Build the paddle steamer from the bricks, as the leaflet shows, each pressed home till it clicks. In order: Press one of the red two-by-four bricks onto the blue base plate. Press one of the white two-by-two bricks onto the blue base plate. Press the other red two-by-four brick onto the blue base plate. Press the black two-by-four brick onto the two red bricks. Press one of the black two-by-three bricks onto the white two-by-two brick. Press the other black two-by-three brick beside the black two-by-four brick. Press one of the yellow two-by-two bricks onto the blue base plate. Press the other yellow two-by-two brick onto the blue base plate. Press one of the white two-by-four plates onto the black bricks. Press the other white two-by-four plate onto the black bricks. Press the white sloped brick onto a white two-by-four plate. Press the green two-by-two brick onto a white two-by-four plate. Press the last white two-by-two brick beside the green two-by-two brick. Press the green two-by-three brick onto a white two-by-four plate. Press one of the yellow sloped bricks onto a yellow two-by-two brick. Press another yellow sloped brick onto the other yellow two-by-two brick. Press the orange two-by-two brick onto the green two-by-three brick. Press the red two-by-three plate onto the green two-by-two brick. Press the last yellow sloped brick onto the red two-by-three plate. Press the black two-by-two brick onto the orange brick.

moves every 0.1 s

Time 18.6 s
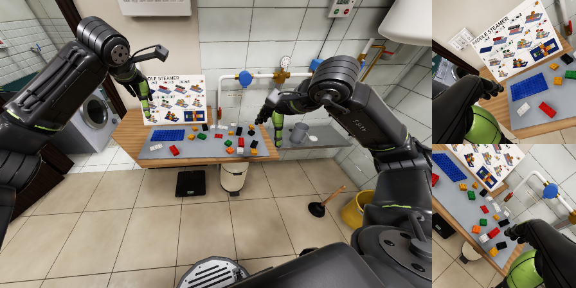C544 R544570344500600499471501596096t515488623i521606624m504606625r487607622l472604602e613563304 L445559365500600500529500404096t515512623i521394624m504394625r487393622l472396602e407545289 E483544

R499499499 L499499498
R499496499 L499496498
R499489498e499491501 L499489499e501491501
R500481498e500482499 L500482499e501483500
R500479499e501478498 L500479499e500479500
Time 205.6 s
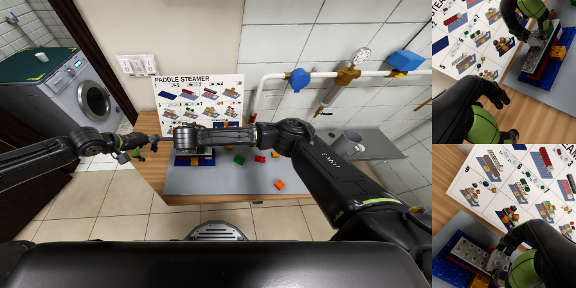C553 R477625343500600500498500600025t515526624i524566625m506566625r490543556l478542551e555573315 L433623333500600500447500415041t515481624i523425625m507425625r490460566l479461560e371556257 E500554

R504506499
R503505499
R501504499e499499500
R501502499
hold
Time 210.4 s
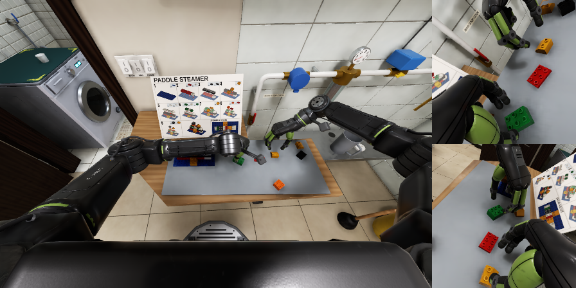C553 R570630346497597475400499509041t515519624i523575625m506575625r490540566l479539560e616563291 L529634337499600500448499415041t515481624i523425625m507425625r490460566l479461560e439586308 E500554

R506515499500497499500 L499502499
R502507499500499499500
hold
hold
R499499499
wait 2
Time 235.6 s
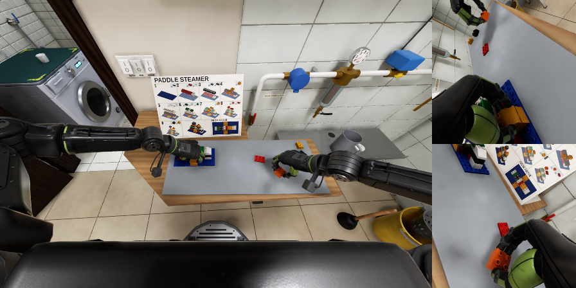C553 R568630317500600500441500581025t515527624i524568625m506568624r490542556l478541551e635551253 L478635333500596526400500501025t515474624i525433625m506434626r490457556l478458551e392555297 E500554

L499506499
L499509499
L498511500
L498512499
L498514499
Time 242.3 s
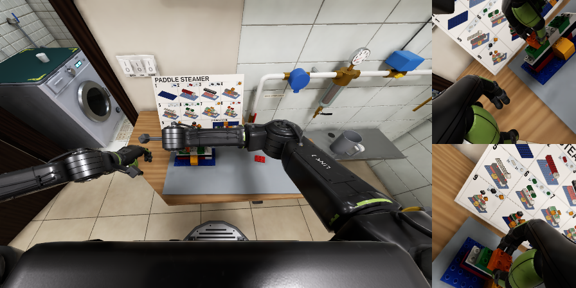C553 R469624343500600501499499600025t514526624i523567625m505567624r489543556l478542551e547573315 L433623320500600500480500402042t515482624i523425625m506425625r490460566l479461559e370550252 E500554

R502505499
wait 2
Li500499501m500501500
Lt500507501i499491502m499509496
Lt500518501i496482501m499524480
Lt500524500i493475499m500530460
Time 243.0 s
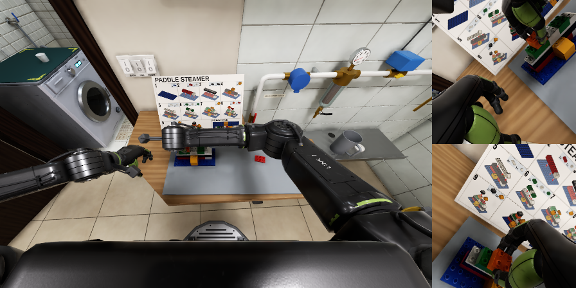C553 R469624343500600501499499600025t514526624i523567625m505567624r489543556l478542551e547573315 L433623320500600500480500402051t515493626i521411627m506443612r490460566l479461559e370550252 E500554

Lt500523498i494481498m500520461
Lt500514497i498488497m501506472
Li498495498m501500488
Lm500500494
hold
Li499497499
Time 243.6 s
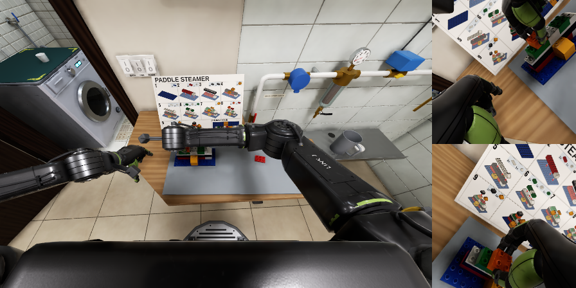C553 R469624343500600501499499600025t514526624i523567625m505567624r489543556l478542551e547573315 L433623320500600500480500402070t515512623i516397625m506456574r490460566l479461559e370550252 E500554

hold
hold
hold
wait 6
R502503499t502517495i499492498m500493498 Lt500485501i500511501
R502501499t501500500i500499500m500499500 Lt500482498
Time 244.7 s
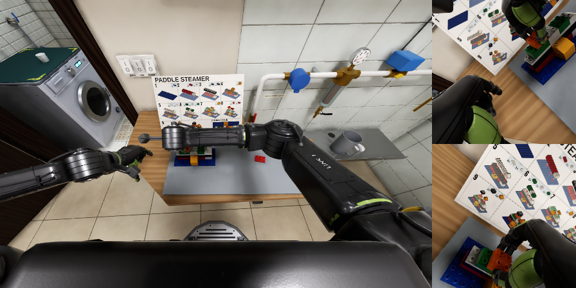C553 R469624343500600501499499600026t514526624i523567625m505567624r489543556l478542551e547573315 L433623319500600500480500402067t515509623i515398625m506456574r490460566l479461559e370550252 E500554

R501500499t500498500i500502500m500502500 Lt500484495i500513499
R501498499t500496500i500504500m500504500 Lt500488488i500513489
R501490498 Lt501490486i501515483
R503481498 L502497499t501490488i501511485
R512476500t500498500m500500501r500498504l501499503 L508495500t501494494i501503493
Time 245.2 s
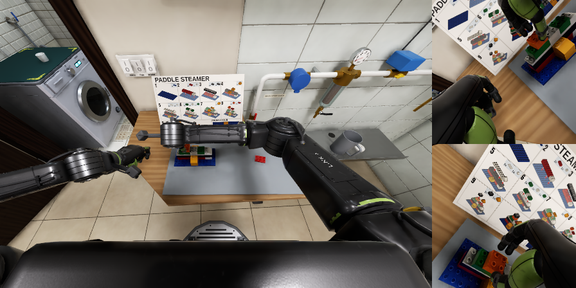C553 R470619343500600500499500600034t514522624i523571625m505571624r489543556l478541551e548572315 L433623319500600500481500402029t516483608i516423608m506456574r490460566l479461559e370550252 E500554

R524476502i501501500r500499504l500499503 L517493501i500503498
R539484504t501500500m501500501r500498507l501498506e536491505 L530494504t500497499i500501499
R550494505m501501500l500499503e547494502 L541497507t500495499i500504499m500500498r500500498l500500499
R554499506500499500500m501501500r500500504 L549498508t500499500i500502500m501500500r501500500l500500501e521512556
R554499506r500500502l501500502 L553499508t500502500i500500501m500500501r500500501l500500501e527511560
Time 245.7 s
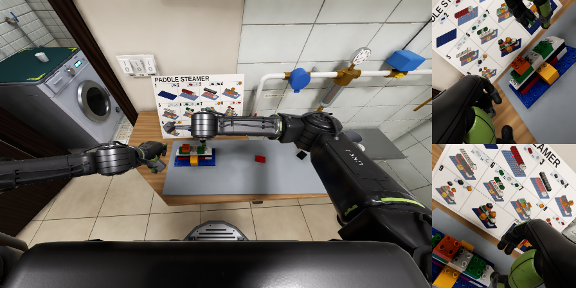C553 R493614346500600500499500600036t515521624i524572625m506572625r490541563l478539556e568568316 L453621323500600500480500402023t516479606i516426607m506456573r490460565l479461559e375555271 E500554

R553499505500499500500r500500502l501500502 L553499508m500500501r500500501l500500501
R554499504500499500500 L553499507i500499500
R554499504500498500500r500500502l500500502 L553499507
R554499505 L553499507e547511545
R554499506500499500500 L553499508e550509540
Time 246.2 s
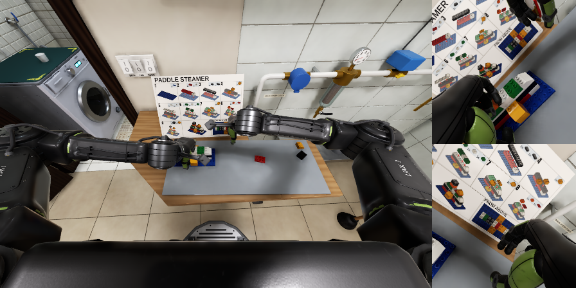C553 R522614349500600501496499600036t515521624i524572625m507572625r490541566l478539559e596566307 L481622327499600500480500402026t516481606i516425608m506456574r490460566l478461560e397562299 E500554

R554499505500499500500 L553499508e551509534
R553499505500499500500 L553500507e552507529
R553499505500499500500 L553500507
R553500505500499500500 L552499508
R553501505500499500500e529489467 L552501508
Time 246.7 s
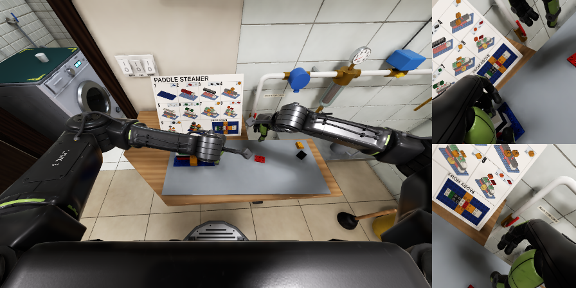C553 R550614352499600500494500600036t515521624i524572625m507572625r490541566l478539559e617562290 L509622332499600500480500402026t516481606i516425608m506456574r490460566l478461560e425566314 E500554

R552501506500499499500e526488468 L551502508
R552502506500499499500e522490469 L551503508
R552504505500498500500e518490471 L550506508
R552505505 L550508507
R552506505500499500500 L549512507e548519490
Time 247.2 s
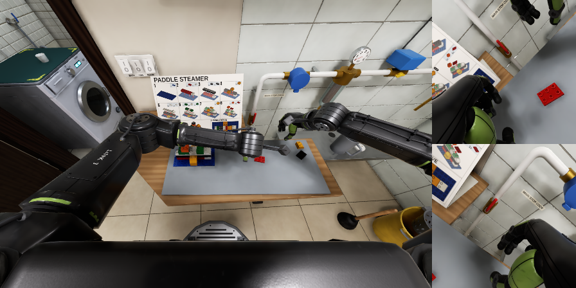C553 R579617356500600500492500600036t515521624i524572625m507572625r490541566l478539559e628556273 L537625337499600500480500402026t516481606i516425608m506456574r490460566l478461560e452569316 E500554

R550510505 L546516507e545530482
R549515505 L538522506
R546518505500499499500 L529526505
R539523504 L516523504
R529528502501499500500 L506517501e509512491
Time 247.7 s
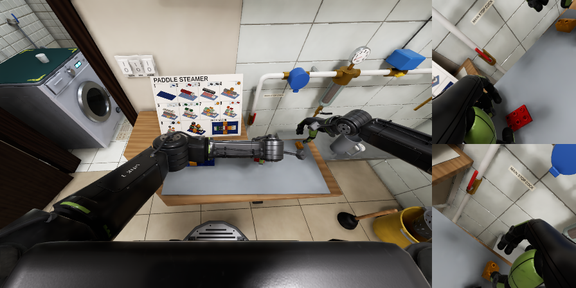C553 R603628359500600500490500600036t515521624i524572625m507572625r490541566l478539559e631556266 L553637340499600500480500402026t516481606i516425608m506456574r490460566l478461560e471579308 E500554

R516524501 L500508500e503509494
R505516500 L498502499
R500507499 L498499500
hold
hold
hold
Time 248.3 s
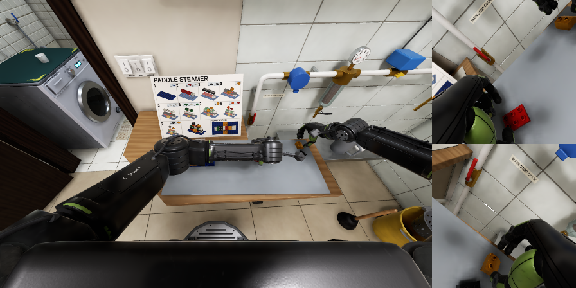C553 R606634359500600500490500599036t515521624i524572625m507572625r490541566l478539559e630558267 L553639340499600501480500402026t516481606i516425608m506456574r490460566l478461560e471582307 E500554

hold
hold
R497498500 L497499499
hold
R497498499
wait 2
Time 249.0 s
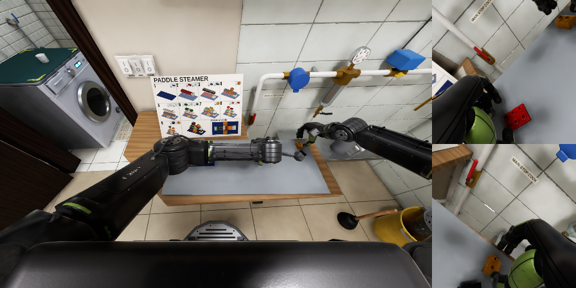C553 R606634359500600500490500599036t515521624i524572625m507572625r490541566l478539559e630558267 L553639340499600501480500402026t516481606i516425608m506456574r490460566l478461560e471582307 E500554

R501503499500501500500t500497500i500503500m500503500 L501503499500501500500
R502508499 L502508499500502500500
R500514499 L501513499
R499516500 L500515499e503511492
R499513500 L499513499e503513491
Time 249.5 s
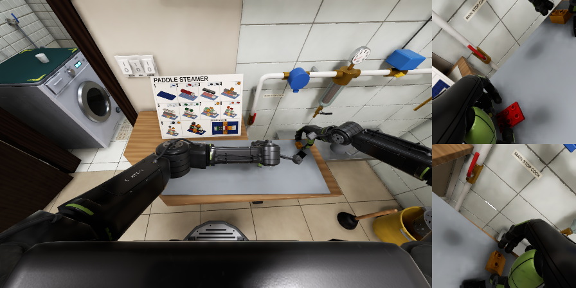C553 R606640359499600500491500600041t515519624i524575625m507575625r490541566l478539559e629560269 L554644340499600500478500402026t516481606i516425608m506456574r490460566l478461560e472585305 E500554

R499507499 L499509499e502510493
R499502498 L499505499e502505496
L499503499e502503497
R499499499 L499501499e502501498
hold
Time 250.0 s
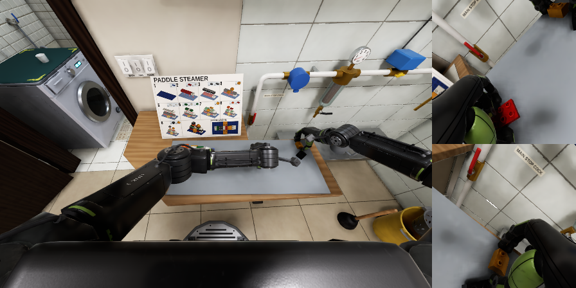C553 R607642359500600500491500600041t515519624i524575625m507575625r490541566l478539559e629561269 L554647340499600501478501402026t516481606i516425607m506456574r490460566l478461560e472588303 E500554

hold
Lt501500500
Rt500506500i500495500m500495500 L498501499t501494500i501506501
Rt500512500i500489500m500489500 Lt501488500i501511501
Ri500489500m500489500 L499502499i501512500
Rt500501500i499500500m499500500 L499503498i501505500
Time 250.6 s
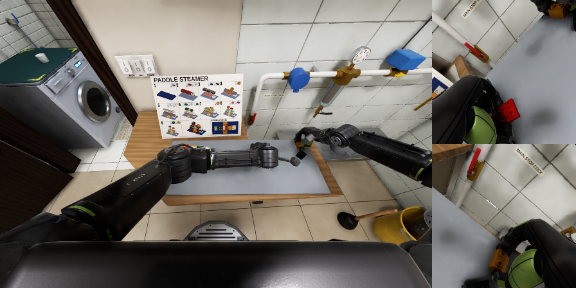C553 R607642359500600500491500600028t515524625i524567626m507568626r490541566l478539559e629561269 L554647340500600501479501402015t517474607i517431608m506456574r490460566l478461560e473588303 E500554

Rt501513496i499497498m499496497r500500498l501500499 Lt500503499i501503498
Rt503526491i498491496m499491495r500500497l501500497 Lt500496497i502510495m500500497r500500498l501500498
R499498499t503531488i498485495m500486494 L498502498t501489495i503516492r500500497
R499493499t503528490r500500497l501500497 L498496497t501486496i503516493m500500497r500500497l501500497
R499487499t503529489i499483495m500484494r500500497 L498490497t502484494i503519492m500500497r500500497
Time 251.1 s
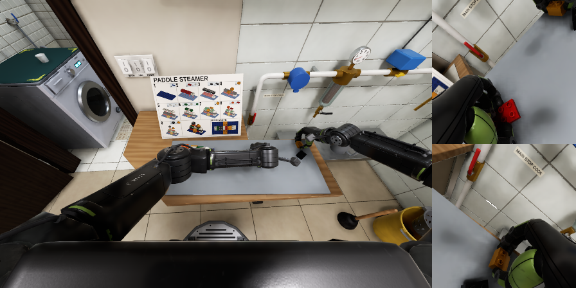C553 R606641359499600500491500600026t515528623i523569625m507568624r490541563l479539556e629561269 L554647339499600500479500402015t517475607i518433607m506456571r490460563l479461557e472588303 E500554

R498481497l501501498 L498484498t502482493m500500497r500500497l501500497
R496477495i498484496r500500497l500500498 L495479499i503519492m500500497r500500497
R493479489 L486471500500499500500m500500497r500500497l500500498
R490486484r500501497l500500498 L477466500500497500500t501481491m500500497r500499497l500500498
R490492483 L465467501500496500500e470489514
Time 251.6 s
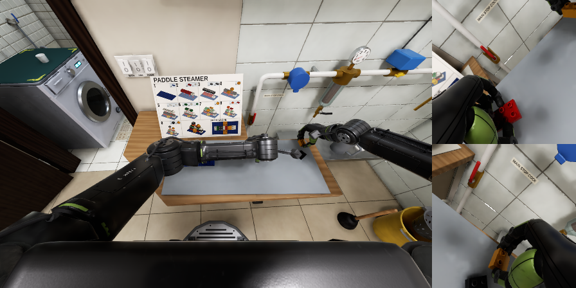C553 R604632354500600501491499600026t515527624i523568625m507568624r490541559l479540553e631557264 L547633340499600501481501402015t518475607i518434608m506456566r490460559l479461554e466585307 E500554

R491496486 L456472501500496500500m500500497r500499498l500499498e462491513
R494498492r500501498l500501499 L450479501500495500500e458495509
R498499497 L448484501499495500500e457497505
L448487502499495500500i502518490m500499499r499499499l500499499e457497502
Rr500501499l500501499 L448490501500495500500e456497498
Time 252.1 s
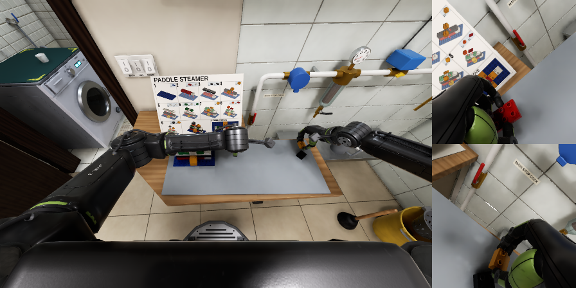C553 R602632352500600500491500600026t515527624i523568625m507568624r490542557l478541552e633556261 L520624341500600500490500401016t518475607i517434608m506456563r490459557l478459552e443582311 E500554

L447493501500494500500e456497495
L446495501500495501500t500481491r500498499l500499499e455497492
L446497501500495501500e455496489
L448497501500496500500e456495486
L451499501499496500500e458495484
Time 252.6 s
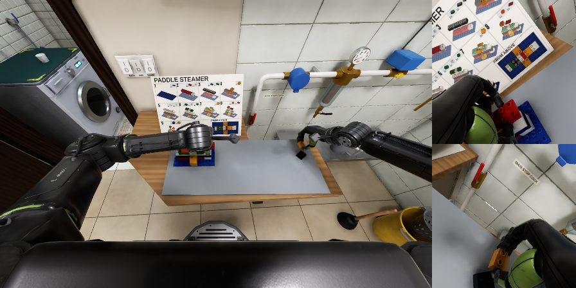C553 R603632352500600500491500600026t515527624i523568625m507568624r490543556l478542551e633556262 L492622342500600501499501400016t518475607i517434608m506455563r490457556l478458551e418580306 E500554

L457503501e465495484
L473507501500499500500
L489510500
L498508499
hold
